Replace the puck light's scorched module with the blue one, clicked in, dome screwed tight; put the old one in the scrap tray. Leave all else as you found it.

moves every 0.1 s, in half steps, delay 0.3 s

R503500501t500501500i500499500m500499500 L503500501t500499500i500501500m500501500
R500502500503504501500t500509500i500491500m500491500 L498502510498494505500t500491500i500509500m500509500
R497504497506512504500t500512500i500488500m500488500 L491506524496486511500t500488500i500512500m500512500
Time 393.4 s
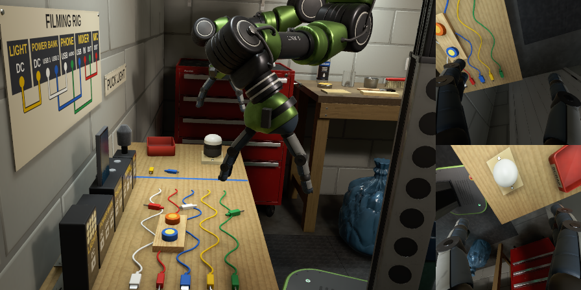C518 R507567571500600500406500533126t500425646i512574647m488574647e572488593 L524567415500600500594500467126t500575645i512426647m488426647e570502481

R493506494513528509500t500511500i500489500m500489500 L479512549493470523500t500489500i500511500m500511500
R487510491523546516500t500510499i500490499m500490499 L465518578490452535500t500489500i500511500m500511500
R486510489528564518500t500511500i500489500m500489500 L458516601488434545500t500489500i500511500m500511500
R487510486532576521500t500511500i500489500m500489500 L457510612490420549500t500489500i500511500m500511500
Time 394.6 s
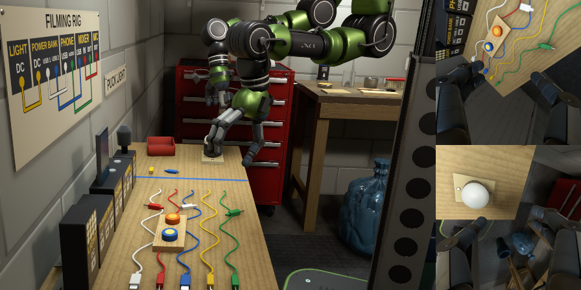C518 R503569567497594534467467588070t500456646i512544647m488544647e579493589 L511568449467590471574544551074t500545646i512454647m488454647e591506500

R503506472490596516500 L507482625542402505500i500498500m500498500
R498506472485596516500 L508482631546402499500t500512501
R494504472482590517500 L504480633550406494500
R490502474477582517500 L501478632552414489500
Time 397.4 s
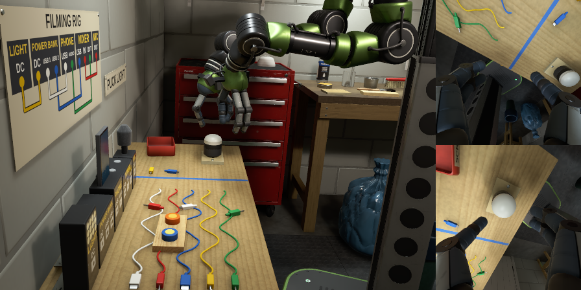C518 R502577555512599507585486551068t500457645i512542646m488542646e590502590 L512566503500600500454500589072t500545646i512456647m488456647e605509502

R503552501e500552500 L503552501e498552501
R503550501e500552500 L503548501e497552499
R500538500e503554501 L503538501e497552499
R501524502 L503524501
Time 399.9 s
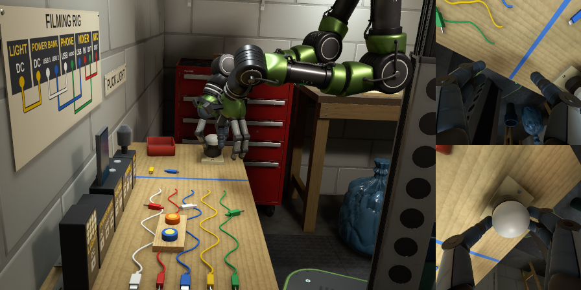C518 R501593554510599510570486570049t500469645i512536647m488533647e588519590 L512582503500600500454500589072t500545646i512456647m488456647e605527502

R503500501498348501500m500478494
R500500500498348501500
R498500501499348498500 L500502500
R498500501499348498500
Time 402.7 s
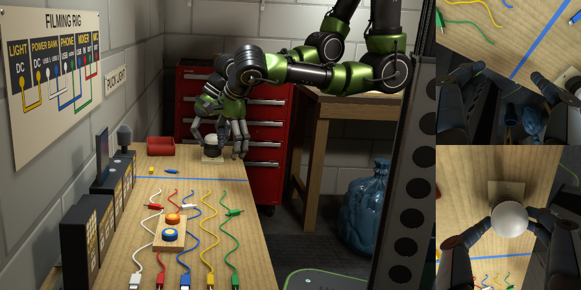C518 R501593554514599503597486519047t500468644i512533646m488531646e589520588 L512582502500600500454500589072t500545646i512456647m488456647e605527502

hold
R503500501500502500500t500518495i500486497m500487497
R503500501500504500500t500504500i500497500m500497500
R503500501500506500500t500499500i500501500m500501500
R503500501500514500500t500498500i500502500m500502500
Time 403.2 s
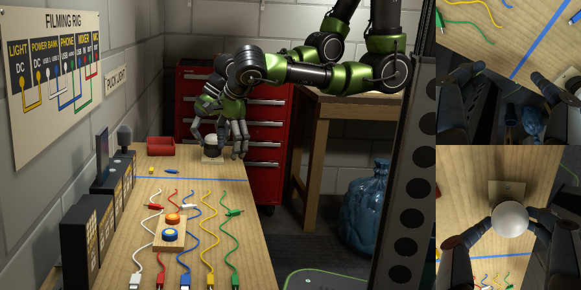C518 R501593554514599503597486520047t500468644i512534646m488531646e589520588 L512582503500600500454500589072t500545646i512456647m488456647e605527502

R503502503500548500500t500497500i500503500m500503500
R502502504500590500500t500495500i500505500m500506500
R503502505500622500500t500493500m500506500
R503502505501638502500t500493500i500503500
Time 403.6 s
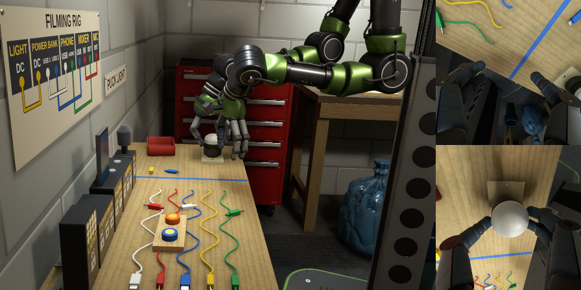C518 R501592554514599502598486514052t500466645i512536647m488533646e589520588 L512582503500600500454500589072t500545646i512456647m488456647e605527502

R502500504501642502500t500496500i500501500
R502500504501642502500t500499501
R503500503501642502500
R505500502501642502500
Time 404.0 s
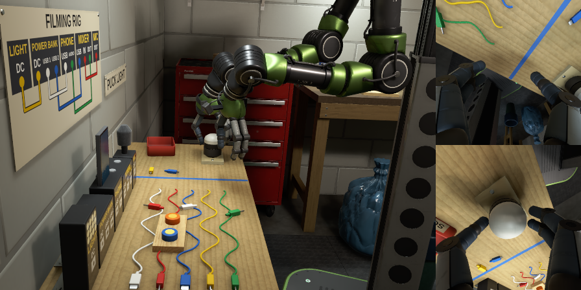C518 R501593555513599492584485448064t500459645i512540647m488539646e587518586 L512582502500600500454500589072t500545646i512456647m488456647e605527502

R505500502502644499500
R505500502502644499500
R505500502501642497500
R504500500500642500500
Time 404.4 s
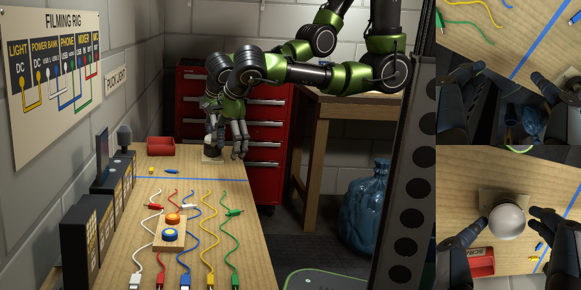C518 R502593555502599486518485403064t500458646i512540647m488539646e580514582 L512582502500600500454500589072t500545646i512456647m488456647e605527502

R504500500500642500500
R504500500500642500500
R504500498499642498500
R504500500499642498500
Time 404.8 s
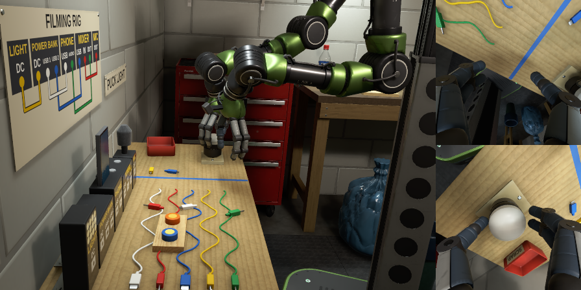C518 R502593555491599489439485422064t500458646i512540647m488539646e572508580 L512582502500600500454500589072t500545646i512456647m488456647e605527502

R502500499499642498500
R502500499499642498500
R501502497497642499500
R501500497498642501500
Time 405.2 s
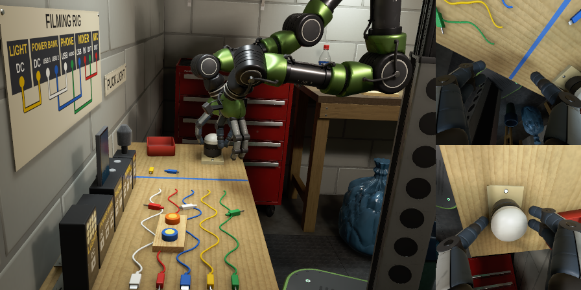C518 R502592554485599499401485494064t500458646i512540647m488539646e569506582 L512582502500600500454500589072t500545646i512456647m488456647e605527502

R501500497498642501500
R501500497498642501500
R500502500498642501500
R500502500498644501500
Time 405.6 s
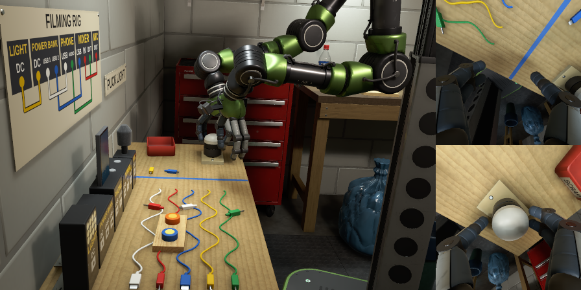C518 R501592554489599510430485569064t500458646i512540647m488539646e573510586 L512582503500600500454500589072t500545646i512456647m488456647e605527502

R499500503498644501500
R500500500498642501500
R500500500498640501500
R500502500498634501500
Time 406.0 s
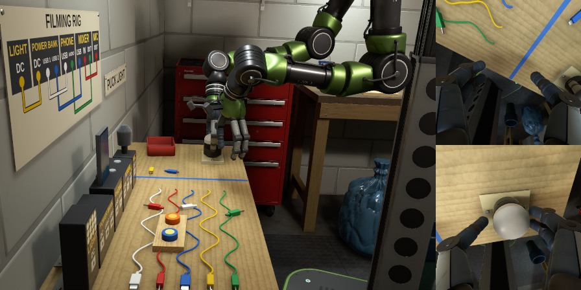C518 R501592554501599515505485599064t500458646i512540647m488539646e581516589 L512582502500600500454500589072t500545646i512456647m488456647e605527502

R498502501499600503500
R500500500499556503500
hold
hold
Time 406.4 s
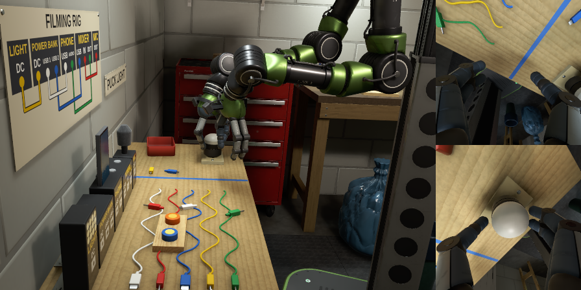C518 R501592554511599509575485564064t500458646i512540647m488539646e588519590 L512582503500600500454500589072t500545646i512456647m488456647e605527502

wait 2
R503502501500498500500t500505500i500495500m500495500
R503502501500496500500
R503502501500494500500t500505500i500495500
R502502499500494500500t500505500i500495500m500495500
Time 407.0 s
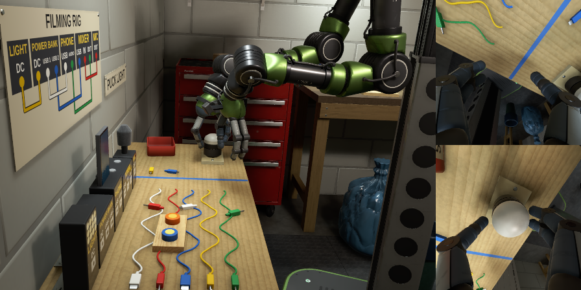C518 R501592554512599507585486552064t500458646i512540647m488539646e589520590 L512582503500600500454500589072t500545646i512456647m488456647e605527502

R502500499500492500500t500505500i500499500m500495500
R500500500500492500500t500505500m500495500
R500500500500484500500t500506500m500501500
R501502502500470500500t500505498i500495499m500496499
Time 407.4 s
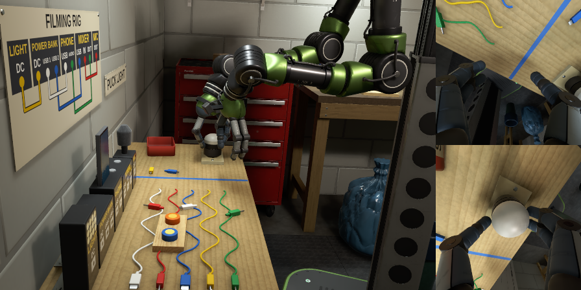C518 R501592554512599508583486554055t500464646i512536647m488535646e589520590 L512582503500600500454500589072t500545646i512456647m488456647e605527502

R503502501500434500500t500515496i500486498m500487498
R504502500500396500500t500524492i500478495m500478495
R504500500500368500500t500526491i500477494m500477494
R504500500498354501500t500527491i500476494m500477494
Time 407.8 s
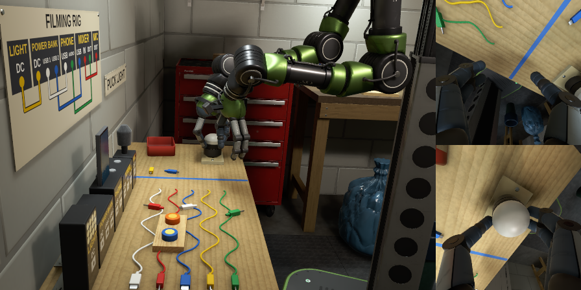C518 R501592554511599509578486561051t500468646i512537647m488535647e588520590 L512582502500600500454500589072t500545646i512456647m488456647e605527502

R503500501498350501500
R502500499497348499500t500526491
R500500500497348499500
R500500500499348498500
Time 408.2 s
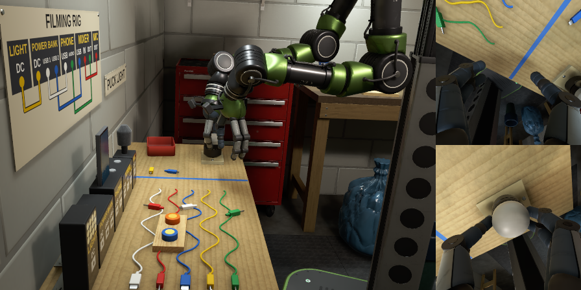C518 R502593554503599515523485596047t500469645i512535646m488533646e584518590 L512582502500600500454500589072t500545646i512456647m488456647e605527502

R498498501499348498500
R497500499500348500500
R497500497499348498500
R498500496499348498500
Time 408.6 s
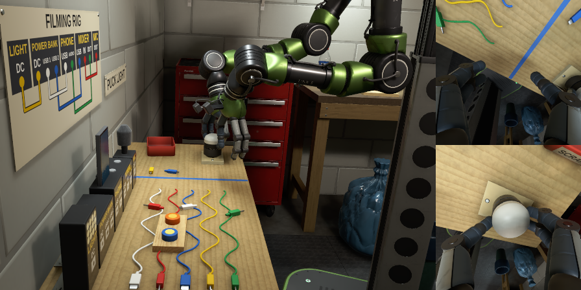C518 R503592555491599512440485578047t500469645i512535646m488533646e576513588 L512581503500600500454500589072t500545646i512456647m488456647e605527502

R497500495499348498500
R497500495500348500500
R499500494502346499500i500479495
R499500494502346499500
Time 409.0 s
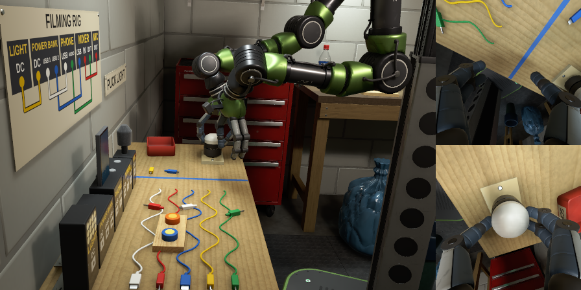C518 R502592556485599501401485503047t500468645i512534646m488532646e570507583 L512582503500600500454500589072t500545646i512456647m488456647e605527502

R501500493502346499500
R501500493500348500500
R503500492501348502500m500481495
R503500492501348502500
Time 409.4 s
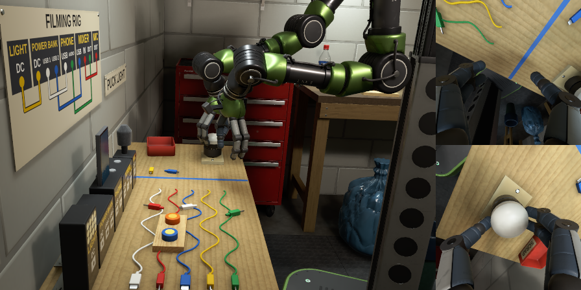C518 R501592556491599489436485425047t500467645i512533646m488531646e571507580 L512582503500600500454500589072t500545646i512456647m488456647e605527502

R503500492501348502500
R504500494501348502500
R504500494501348502500
R504500494501348502500
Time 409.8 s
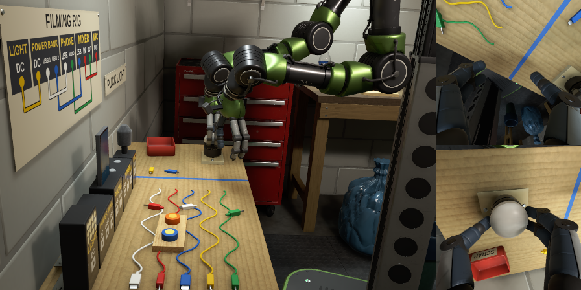C518 R501592556503599485517485403047t500467645i512532646m488530646e578513581 L512582503500600500454500589072t500545646i512456647m488456647e605527502

R504500494499352503500
R505500496499358503500
R503500497499392503500
R501500497499438503500
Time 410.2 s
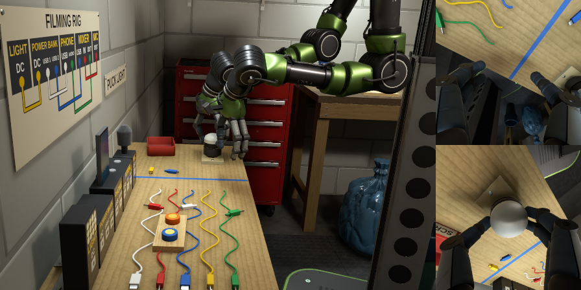C518 R501592555513599493587485452047t500467645i512532646m488530646e586518585 L512582502500600500454500589072t500545646i512456647m488456647e606527502

R500500500
hold
R500500500498498501500
hold
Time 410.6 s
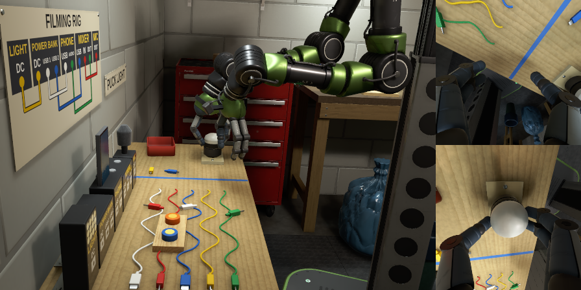C518 R501592554514599503598486517047t500467645i512533646m488530646e589520588 L512582502500600500454500589072t500545646i512456647m488456647e605527502

hold
hold
R503500501501502502500t500518495i500486497m500486497
R503500501501504502500t500504499i500497499m500497499
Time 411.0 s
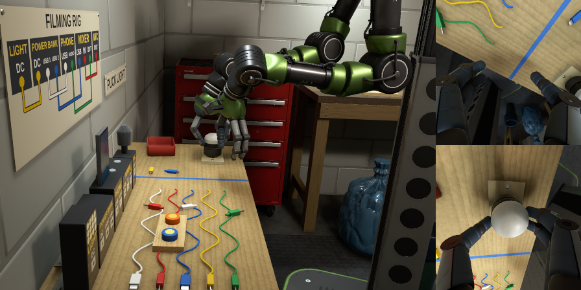C518 R501592554514599503597486519047t500468645i512533646m488531646e589520589 L512582502500600500454500589072t500545646i512456647m488456647e605527502

R503500501500506500500t500499500i500501500m500501500
R501500502500512500500t500498500i500502500m500502500
R502500504500544504500t500497500i500503500m500503500
R503502505500582509500t500495500i500505500m500506500
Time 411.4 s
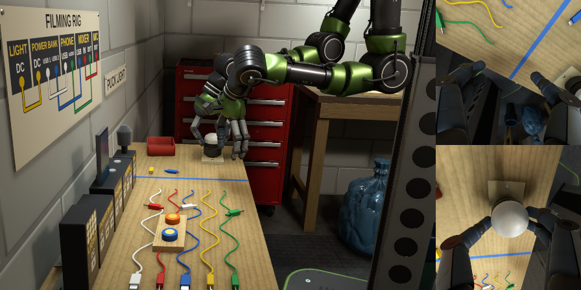C518 R501592554514599503597486518049t500467645i512534646m488532646e589520589 L512582502500600500454500589072t500545646i512456647m488456647e605527502

R504502505501610511500t500493500i500506500m500507500
R504502505503620512500i500503500m500505500
R503500501506622513500
R503502501509624511500t500499501
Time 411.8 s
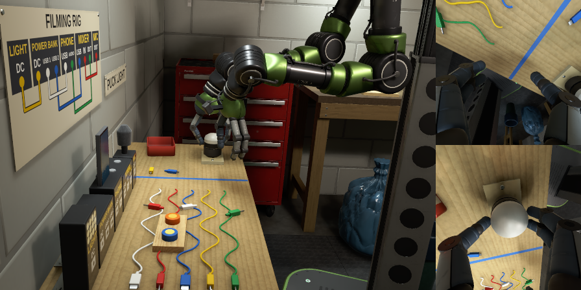C518 R501592555512599499599488489057t500463645i512538646m488536646e590520588 L512582503500600500454500589072t500545646i512456647m488456647e605527502

R503502501510624508500
R501500502510616507500
R501500502509582505500
hold
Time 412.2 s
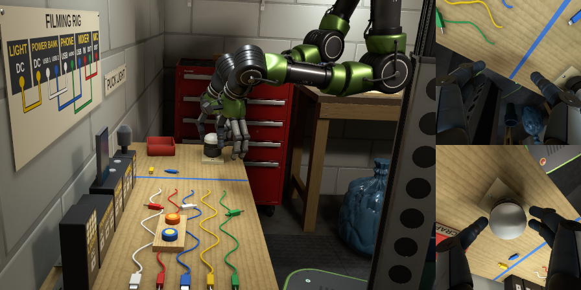C518 R501592555503600496567495426065t500458645i512540646m488540646e587518584 L512582503500600500454500589072t500545646i512456647m488456647e605527502

R503500501503514501500
hold
hold
R503502501
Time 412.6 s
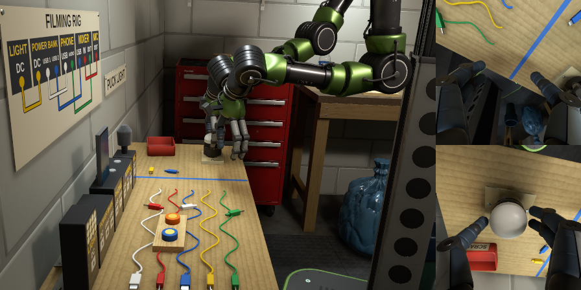C518 R501592555500600500528500404064t500459646i512540646m488540646e579512578 L512582502500600500454500589072t500545646i512456647m488456647e605527502

Rt500505500i500495500m500495500
R502502499500498500500
R502502499500496500500t500505500i500495500
R503502501500494500500t500505500i500495500m500495500
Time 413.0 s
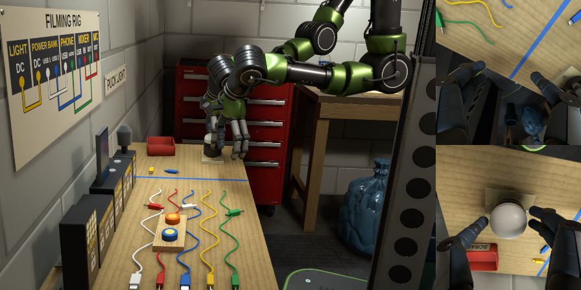C518 R501592555500600500528501404064t500459646i512540646m488540646e579512578 L512582503500600500454500589072t500545646i512456647m488456647e605527502

R503502501500492500500t500505500i500495500m500495500
R503502501498492501500t500500499i500495500m500495500
R503502501498488501500i500500501m500495500
R503502501500480500500t500511498i500493499m500494499
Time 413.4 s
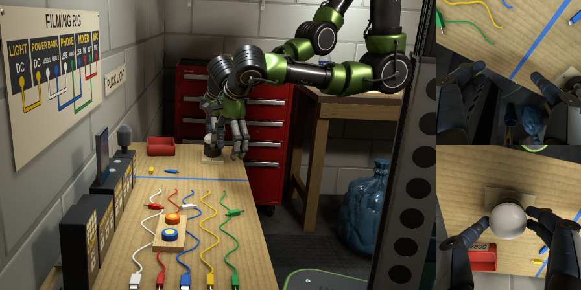C518 R501592555500600501530501405054t500464646i512535646m488534646e579512578 L512582502500600500454500589072t500545646i512456647m488456647e605527502

R501502502500452500500t500523495i500486497m500487497
R502500499500410500500t500530491i500478494m500481495
R502500499500376500500m500480495
R502500499500356500500t500528491i500478494m500479495
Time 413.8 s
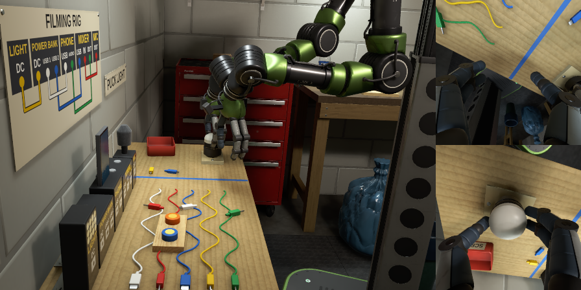C518 R501592555500600500538500408051t500465645i512533647m488532647e581513579 L512582502500600500454500589072t500545646i512456647m488456647e605527502

R501500497499356503500
R501500497499364503500
R501500497499380503500
R499496498499418503500
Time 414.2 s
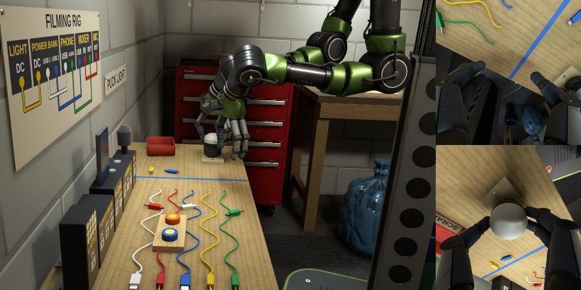C518 R501592555502600500589499454048t500467645i512533647m488531646e590520585 L512582503500600500454500589072t500545646i512456647m488456647e605527502

R500494500497456503500
R502494499
hold
R500498500500500500500
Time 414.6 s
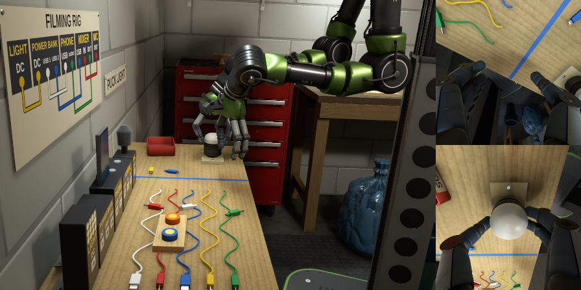C518 R501592555501600501599499516048t500467645i512533647m488532647e597523591 L512582503500600500454500589072t500545646i512456647m488456647e605527502

R501500502
hold
hold
R503494501 L500502513t500492500i500508500m500508500
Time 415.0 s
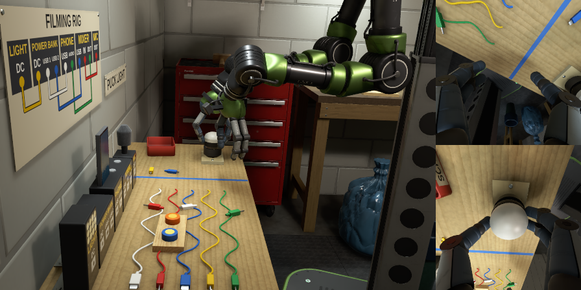C518 R501591555500600500598500520048t500467645i512533647m488532647e597523591 L512582502500600500454500589072t500545646i512456647m488456647e605527502

R503484501 L497502528t500488500i500512500m500512500
R506474508500504500500 L492504554497500499500t500488500i500512500m500512500
R511468519500512500500 L488504578i500507500m500507500
R523472545500526500500 L482506599497500499500t500489497i500508498m500508498
R535482567500540500500 L480506610497500499500t500497500i500504500m500504500
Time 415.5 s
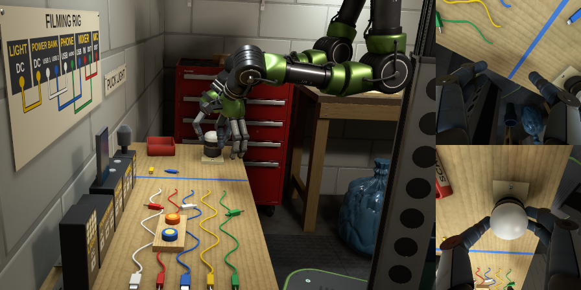C518 R501590555500600500598500520048t500467645i512533647m488532647e597523592 L512582504500600500454500589061t500540646i512461647m488461647e605527502

R546492586500550500500 L480508615t500489497i500509498m500509498
R551498596500556500500t500526493i500477494m500478494 L479508617497498499500t500479493i500518496m500518496
R552500599500558500500 L479508617t500496500i500504500m500504500
R550502594500556500500 L479506617t500507502i500495501m500495501
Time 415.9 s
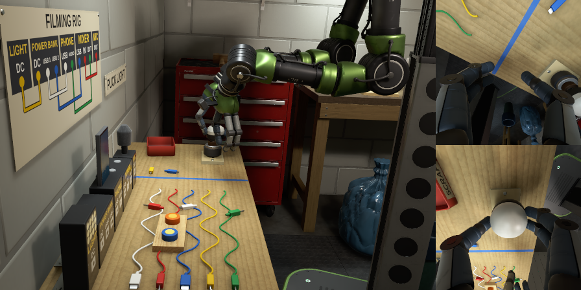C518 R504585561500600500600500507047t500468644i512533646m488532647e602525594 L508583519501600498454502589040t500528644i512471646m488471646e602528499

R540502576502546499500 L481506612498500501500
R530502555502534499500 L483506602497500499500t500509502
R517500532 L486506579
L490504555
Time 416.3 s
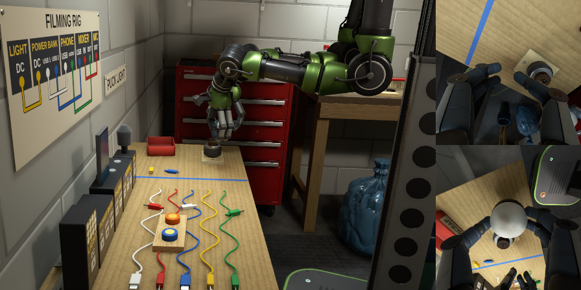C518 R512585577500600499597500474047t500468645i512533646m488532647e612528599 L504584539502600496453504588024t500520643i512479645m488479645e594529498

L495502531
hold
hold
hold
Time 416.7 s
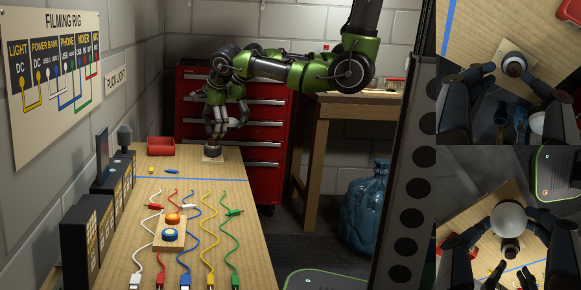C518 R516585585500600500592500460047t500468645i512533646m488532647e615528601 L501585554503600494453506588039t500529645i512472646m488472646e585529502

hold
hold
R502502499
R501502497
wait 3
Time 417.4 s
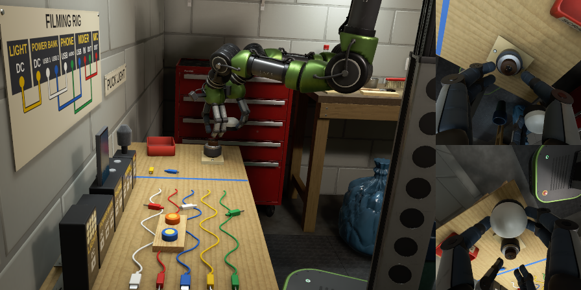C518 R516585585500600500592500460047t500468645i512533646m488532647e615528601 L501585556502600495453506588040t500529645i512472646m488472646e584529502

L500510500
L499518503
L499530503
L499536503
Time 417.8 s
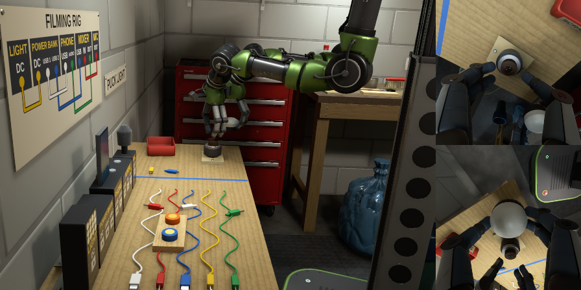C518 R516585584500600500592500460047t500468645i512533646m488532647e615528601 L501585555502600495453506588040t500529645i512472646m488472646e584529502

L501534502
L502526499
L502516499
hold
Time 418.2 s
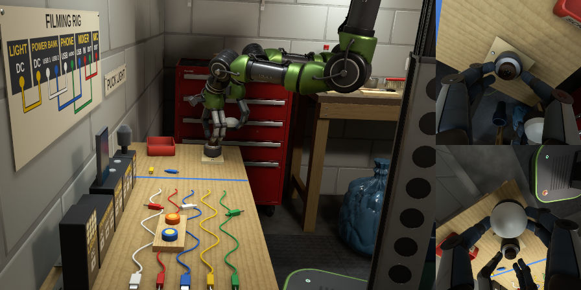C518 R516585584500600500592500460047t500468645i512533646m488532647e615528601 L501589556503600495453506588040t500529645i512472646m488472646e584528503

hold
hold
L503502501500498500500t500496500i500503500m500503500
L503502501500496500500i500504500m500504500
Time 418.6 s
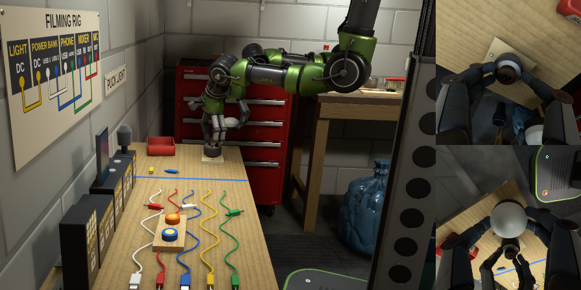C518 R516585584500600500592500460047t500468645i512533646m488532647e615528601 L501592556502600495453506588040t500529645i512472646m488472646e584528503

L503500501500494500500t500496500
L502500499500494500500t500496500i500504500m500504500
L502500499500494500500t500496500i500504500m500504500
L502502499500494500500t500496500
L500502500500494500500t500496500i500504500m500499500
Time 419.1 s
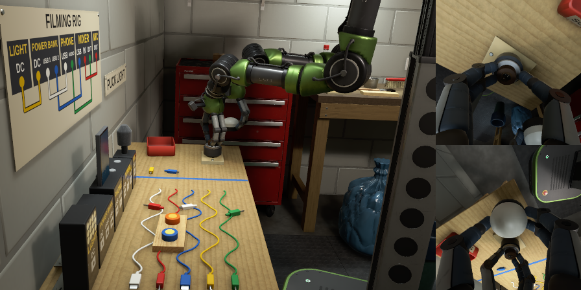C518 R516585584500600500592500460047t500468645i512533646m488532647e615528601 L501592556503600495451506587032t500525645i512475646m488475646e584528503

L500502500500494500500t500496500i500504500
L501502502500494500500t500501500
L503500501501494502500t500501500i500499500
L502496499t500486495i500510497m500512497
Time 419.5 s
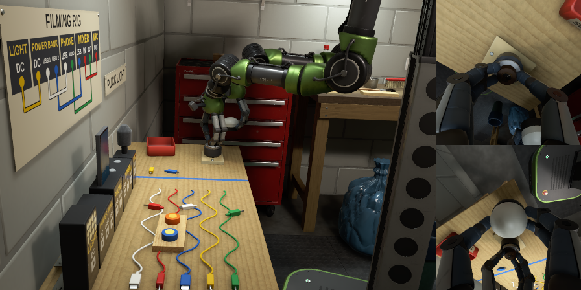C518 R516585584500600500592500460047t500468645i512533646m488532647e615528601 L501592556503600495448506585026t500521645i512479646m488476646e584528502

L502490499t500472487i500521492m500522493
L502480499t500469484i500524490m500525491
Rt500525493i500477493m500477493 L498470501t500469482i500524489m500525490
L484464508t500466480i500526488m500527488
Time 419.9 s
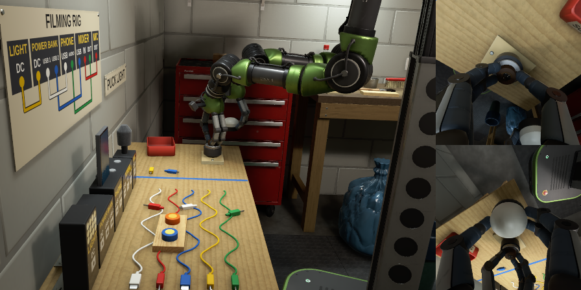C518 R516585584500600500592500460047t500468645i512533646m488532647e615528601 L501592556503600496445505584023t500519645i512481646m488477646e584529502

R504500500 L462466513t500466479i500527487m500529487
L429490524
L397506534t500467480
L374516543499502498500
